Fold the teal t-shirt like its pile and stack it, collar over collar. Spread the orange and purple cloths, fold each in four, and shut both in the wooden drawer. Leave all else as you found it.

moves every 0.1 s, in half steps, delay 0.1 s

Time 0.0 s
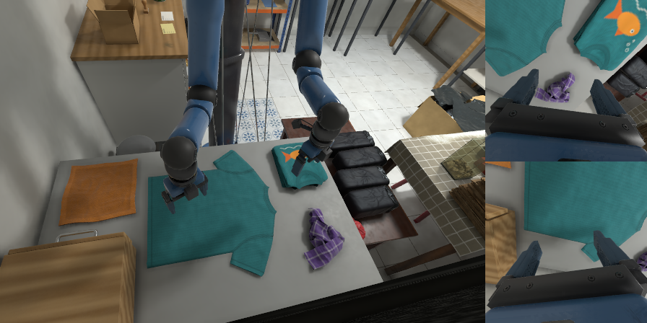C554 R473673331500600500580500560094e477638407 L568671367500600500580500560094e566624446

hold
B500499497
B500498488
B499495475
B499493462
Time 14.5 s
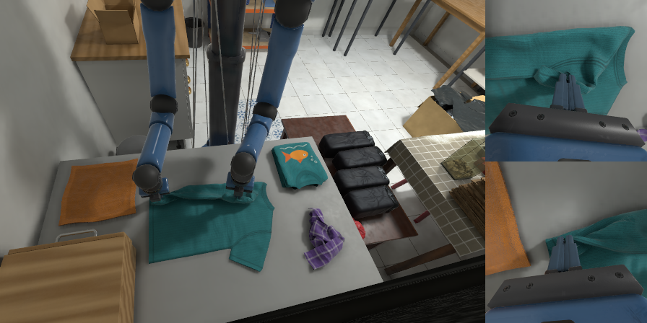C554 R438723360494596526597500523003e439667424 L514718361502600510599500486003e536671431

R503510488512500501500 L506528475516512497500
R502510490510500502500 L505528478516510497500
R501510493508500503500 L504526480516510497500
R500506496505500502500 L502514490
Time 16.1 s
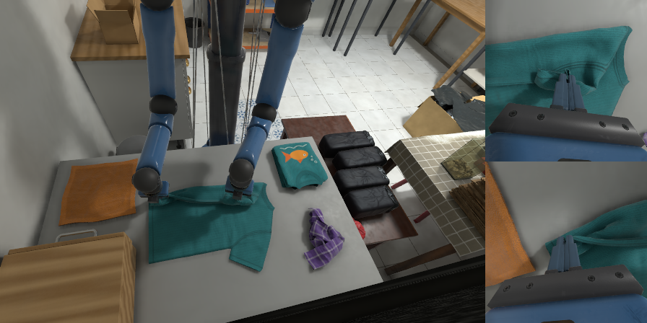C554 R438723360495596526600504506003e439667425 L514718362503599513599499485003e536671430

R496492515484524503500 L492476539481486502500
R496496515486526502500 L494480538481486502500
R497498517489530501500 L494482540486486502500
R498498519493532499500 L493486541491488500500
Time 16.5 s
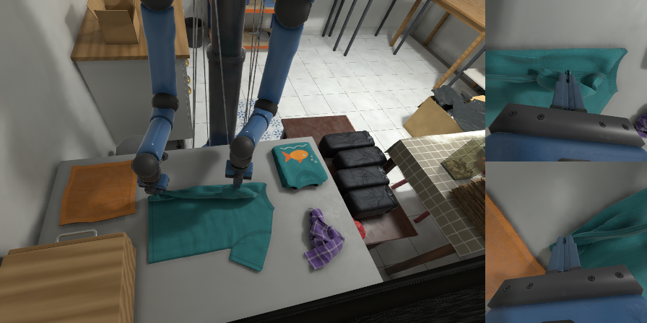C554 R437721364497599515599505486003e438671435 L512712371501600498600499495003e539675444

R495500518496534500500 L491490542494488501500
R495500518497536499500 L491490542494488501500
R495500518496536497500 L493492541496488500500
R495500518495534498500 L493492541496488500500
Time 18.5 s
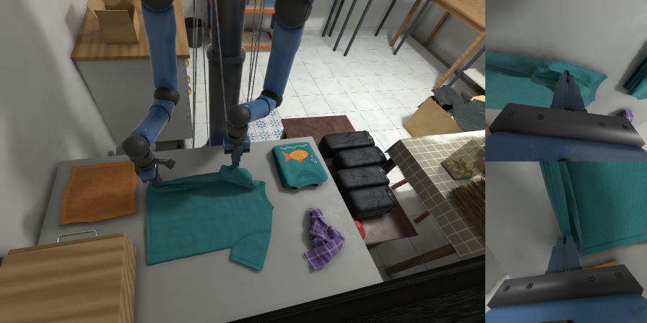C554 R435720372512599503510502400003e436675448 L510705389504599484599499516003e546676462

R502498490505536497500 L505502482504504500500
R502500490505534497500 L505506482507506501500
R501502488505534497500 L507512481510506502500
R502502486506536499500 L506516480510506502500
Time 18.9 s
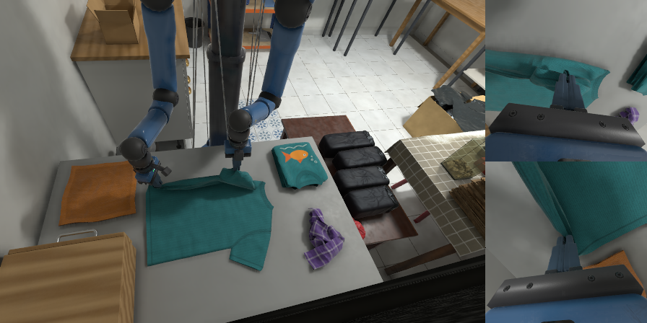C554 R435720369515599504483506402003e435674446 L511706385503599488599499512003e544676458

R503502483506536499500 L508520479510506502500
R503502483505534497500 L507522477510506502500
R502504481507534497500 L507526477509506500500
R502504481508534498500 L505526478509506500500
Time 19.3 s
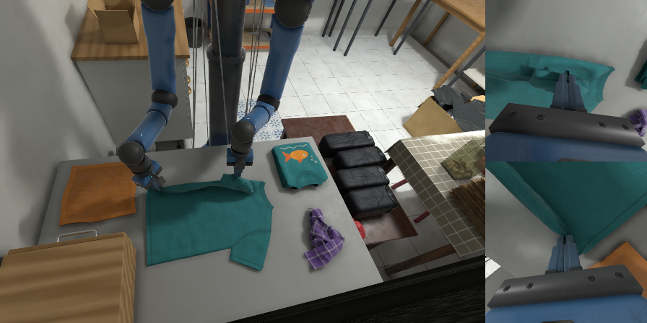C554 R436720366517598504457511410003e435673442 L513710380501600496600500507003e542676453

R503504483506536499500 L506526480510506502500
R504506485505536497500 L506524480510506502500
R502506486505532497500 L505522482510506502500
R501506484506530499500 L505520482511506504500
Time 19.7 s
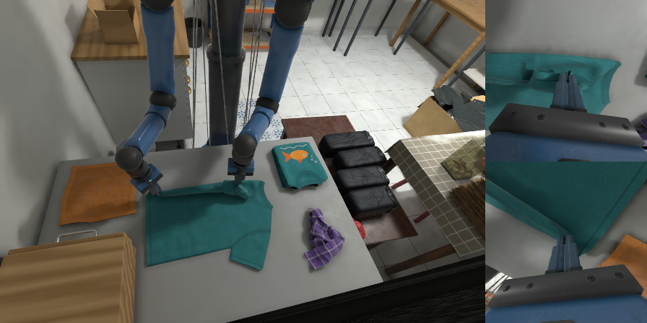C554 R437722362520598505435517426004e434672438 L514716375499600503600500503003e540675447

R501506484508528498500 L505520482513506505500
R502508486508528498500 L505520482513506505500
R501510484506530499500 L505520482512506503500
R501510484506530499500 L505520482512508503500
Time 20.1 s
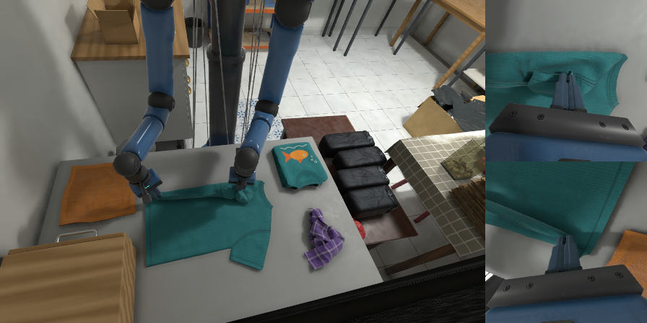C554 R437723359523597506421522443004e434671434 L515721371496599513600504498003e539674439

R502510486508528498500 L506520484512508503500
R500510487508526498500 L504518485511506504500
R500506491504516498500 L502510490506504504500
R501502497500506500500 L501502497503502501500
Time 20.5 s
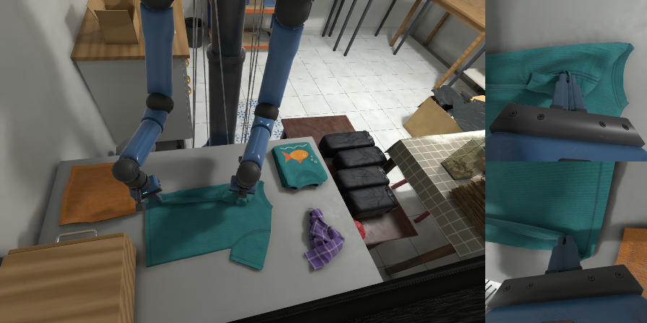C554 R438726355525597506411526462004e433669431 L516725367495597522600507493003e538671432

hold
hold
L501500502
hold
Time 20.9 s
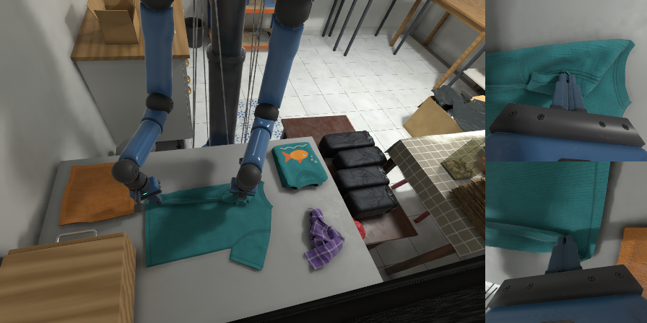C554 R438726355525597506410526465004e433669431 L516726367494597524599507493003e538671431

L502500499
L502500499
hold
hold
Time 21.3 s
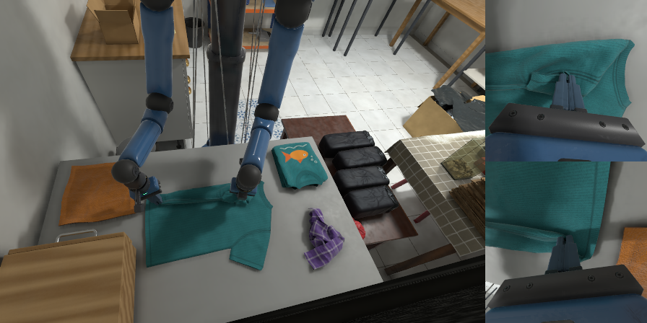C554 R438726355525597506410526465004e433670431 L516726367494597524599507493003e538671431

R498494505 L498482510492496497500
R497488512 L494462520482490495500
R495486518 L492458530480488494500
R495486518 L491462533480488494500
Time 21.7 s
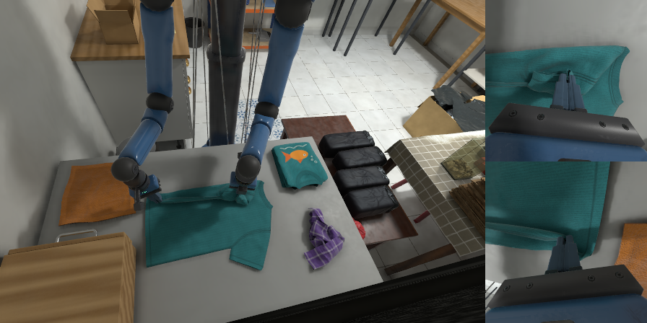C554 R438725356525597506410526465004e433670432 L515721370496599515600504497003e539673436

R495488518 L490468536480488494500
R496492520 L488472536481488493500
R495494522 L486476542485484496500
R495494522 L484480547486478498500
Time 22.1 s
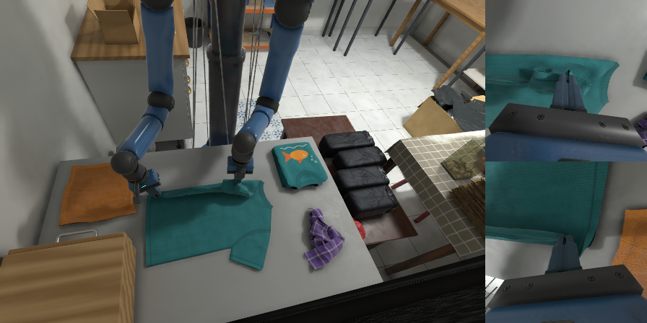C554 R436722361525597506410526465004e433671436 L513714378500600500600500506003e541675448

R494494525 L482482552486478498500
R493494528 L482484557487478500500
R493496528 L482490557487476500500
R494498525 L482494555488476499500
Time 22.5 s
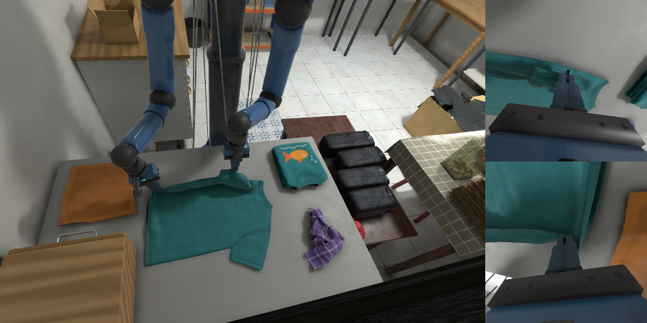C554 R435721366525597506410526465004e433673441 L509710389502599489597500523003e545676460

R496500524 L482500552496480502500
R495502522 L483506550504480503500
R494504520 L484514547506480504500
R494506520 L486522546506480504500
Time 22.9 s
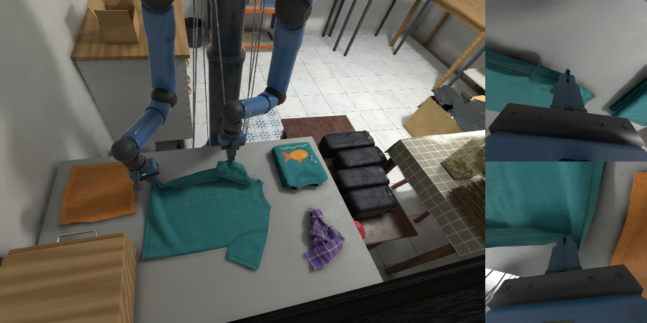C554 R434721372525597506410526464004e434674446 L505710401504599487592502539003e551676467

R495508518 L485528544506480504500
R495510518 L485534544506482504500
R497510517 L487540543504482505500
R496510515 L490540540504482505500
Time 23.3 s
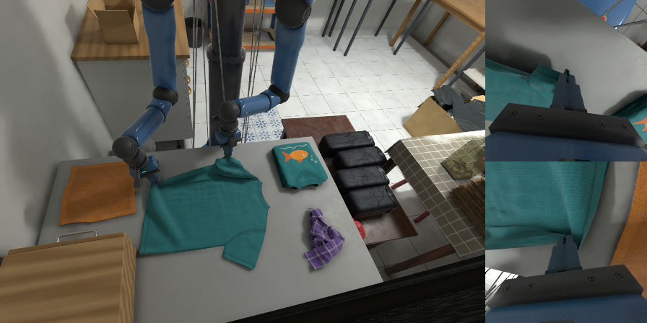C554 R433723376525597506410526464004e434675450 L502717411503600491586502552003e555675470

R498508510 L493526523504488503500
L499508507
hold
hold
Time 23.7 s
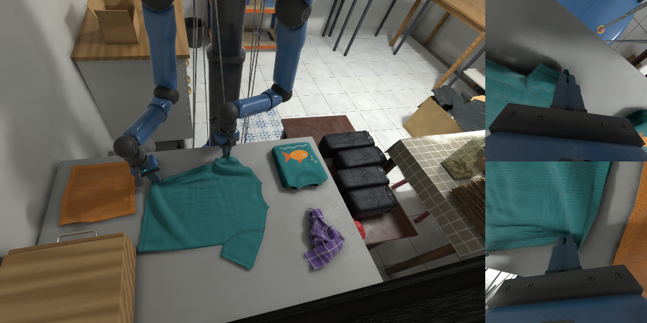C554 R433725377525597506410526464004e435675452 L501722415501600493582503558003e558675472

hold
hold
L500498500
hold
L498498501
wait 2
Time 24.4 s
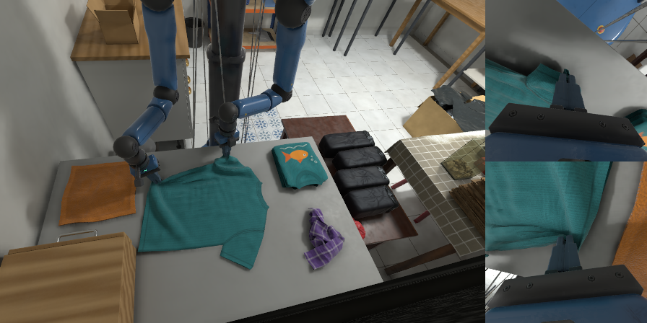C554 R433725377525597506410526464004e435675452 L500722415501600493582503557003e558675472

hold
L502500499
R500498500498492501500
R498496501494478501500 L501500502
R498496501492468502500 L499500503502498499500
R499496503492466502500 L500500504
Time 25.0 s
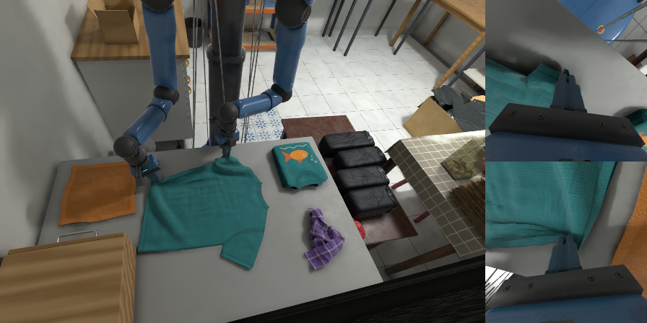C554 R433724377525597506413525457004e435675452 L500722415501600493582503557003e558675472

R499496503492466502500
R499498503492464502500 L502500504501498502500
R499498503492464502500 L501502502
R500498504492466502500 L501502502502498499500
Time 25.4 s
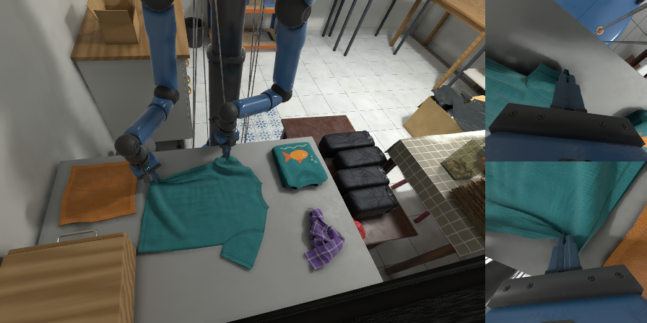C554 R432724378522597506428520434003e435675452 L500722415501600494581502558003e558675472

R500498504492466502500 L500502504502498499500
R497498504492464502500
R498498505492464502500 L501500502500498500500
R500498504492464502500 L501500502
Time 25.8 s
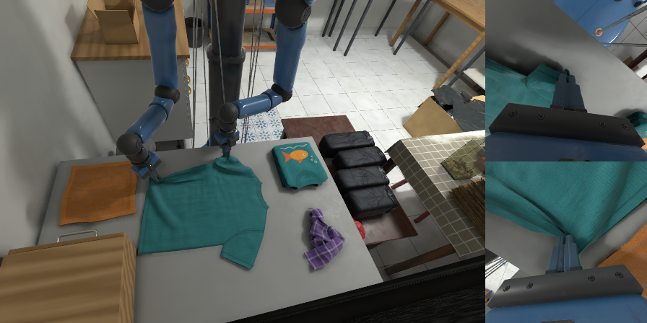C554 R432723379519598505448515416003e435676453 L500722416501600495581502559003e558675472

R500500504492464502500 L500502504503498501500
R498500505492464502500 L500502504
R498500505492464502500 L500502504
R498500505494464501500 L500502504500498500500
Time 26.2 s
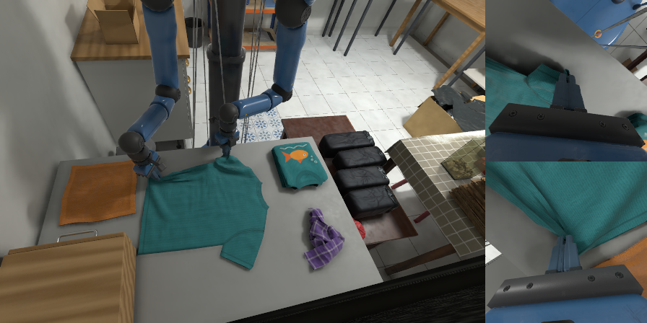C554 R432723380517598504473509404003e436676455 L500723417501600496580502560003e558675472

R499500507494464501500 L499502503
R499500507495464503500 L499502503502498499500
R498502510495464503500 L500502504
R498502510496464502500 L500502504
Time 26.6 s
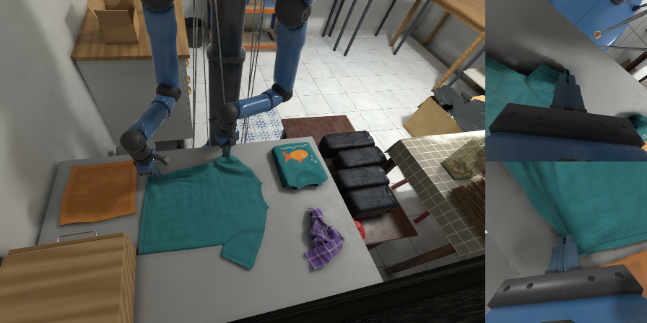C554 R432723381515599504501504400003e436676457 L500723417501600497579501561003e558675472

R498502510495466503500 L500502504
R498502510495464503500 L500502504501498502500
R496504511495464503500 L500504504
R496504511496464502500 L500504504
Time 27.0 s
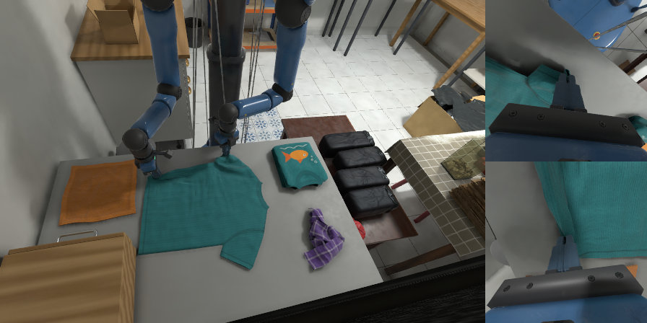C554 R431724383512599504528500404003e437676459 L500724418501600497579501561003e559674473

R497504512496464502500 L500504504
R498504510494464501500 L500504504
R498504510494464501500 L500504504502498499500
R498504510495464503500 L499504507
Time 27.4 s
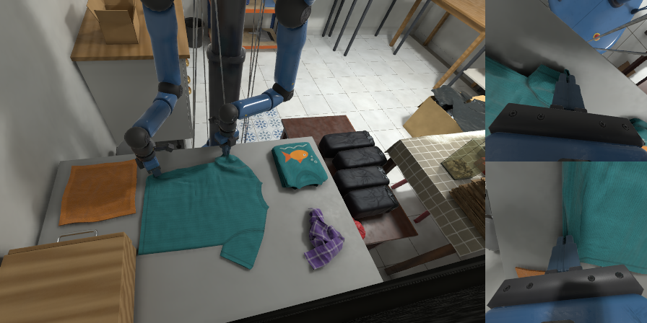C554 R431725386510599503553497415003e437676462 L500725419500600497579501561003e559674473

R498504510495464503500 L499504507
R498504510496464502500 L500504504
R498504510499464503500 L500504504
R497504508497464504500 L500504504503498501500
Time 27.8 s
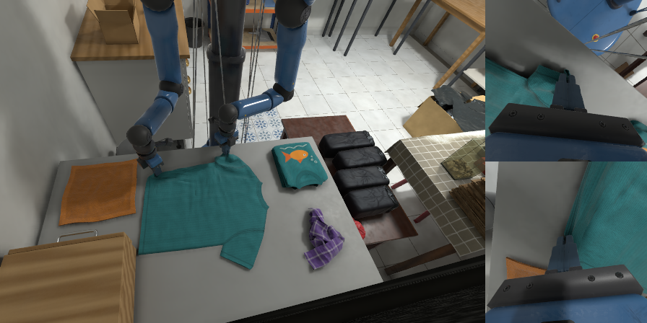C554 R430726388508600502574495433003e437676465 L500726420501600498579501562003e560674473

R497504508497464504500 L500506504
R500504509499464503500 L498506505
R500506509499464503500 L499504507
R498506510497464504500 L498504505
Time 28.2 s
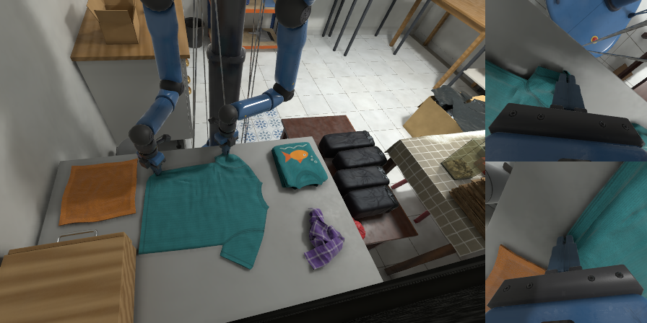C554 R430727390505600502590496456003e438676467 L499727421500600499578500562003e560674473

R498506510496464502500 L498506505
R497504508498464501500 L499506507
R497504508499464503500 L501506506502498499500
R500506509497464504500 L500506504
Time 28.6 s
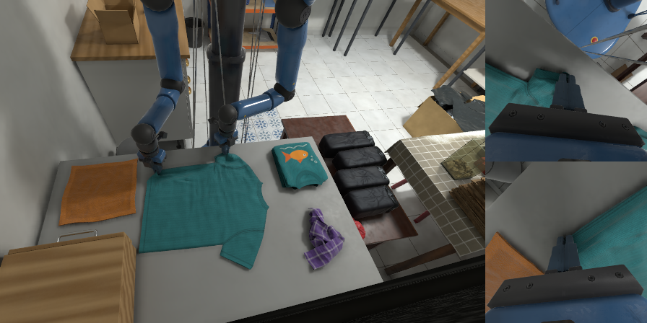C554 R429728392503600502598497483003e438676469 L499728423500600499578500562003e561674473

R500508509497464504500 L498506505501498502500
R497506508497464504500 L499506507
R498506505498472501511 L498506505500500500511
L499506503
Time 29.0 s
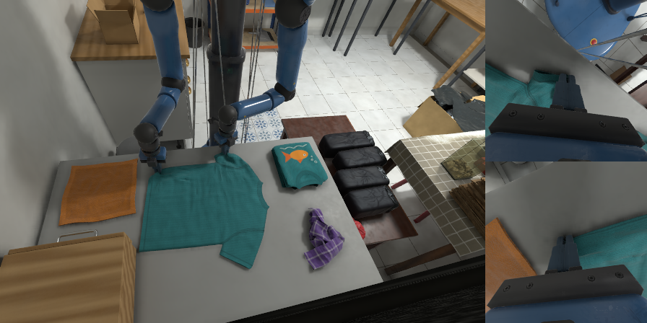C554 R429730393500600500599500510003e438676472 L499730424500600500578500563003e562674474

R496504502500498500521 L501504502500500500521
R493502499
R491502500500500500532 L500502500500500500511
R488502499
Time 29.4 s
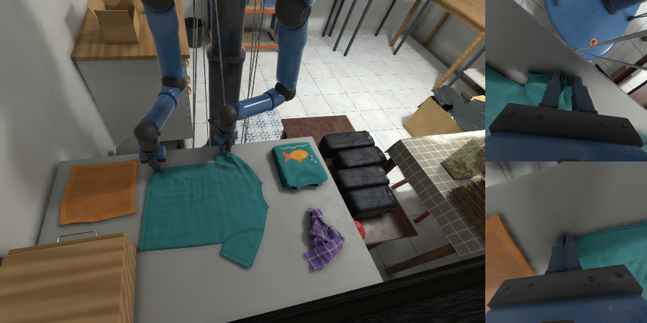C554 R428730394500600500599500516003e439676473 L499730424500600500578500563024e562674474

R488502499500500500540 L499502498502500499511
R488502497501500502538
R488502497 L500502500
R490502498
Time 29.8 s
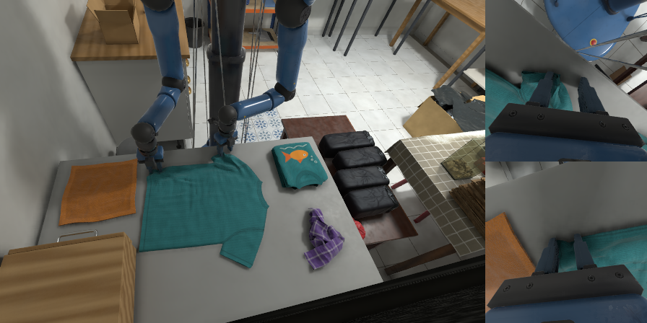C554 R426730393500600500599500516037e439676472 L499730424500600500578500563046e562674473

R493496499 L500498500
R496486500 L500486500
R497476499 L500478500
R499474498 L500474500
